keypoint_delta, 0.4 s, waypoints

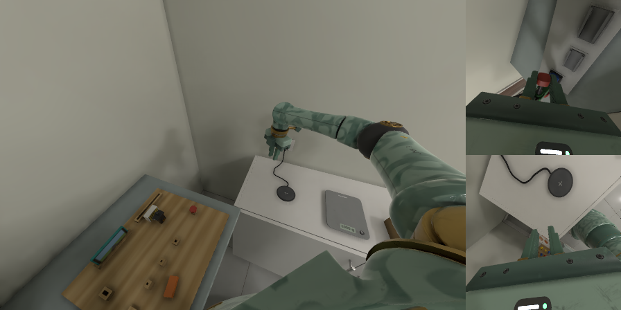R 185 477 529, -1 100 0, 49 1 -87, 20. L -630 567 -210, -52 82 -23, 85 53 0, 24. Base. Camera 1527, 0 67 74, 100 0 0

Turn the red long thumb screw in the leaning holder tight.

R501500501 L472489500553513499555537499 B500500500
